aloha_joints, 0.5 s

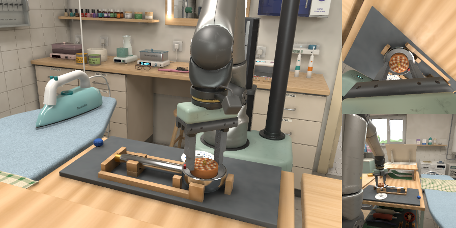R joints 13 10 18 115 -4 56 -36, 458 23 950, -1 0 -100, 68 -73 0, 54. Torso joints 428. Camera 1005 137 1240, -89 -31 -33, -33 94 2
[0.222, 0.179, 0.306, 2.002, -0.064, 0.975, -0.636, 0.49, 0.428]

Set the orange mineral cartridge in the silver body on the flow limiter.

[0.218, 0.196, 0.302, 2.021, -0.071, 0.938, -0.629, 0.58, 0.428]
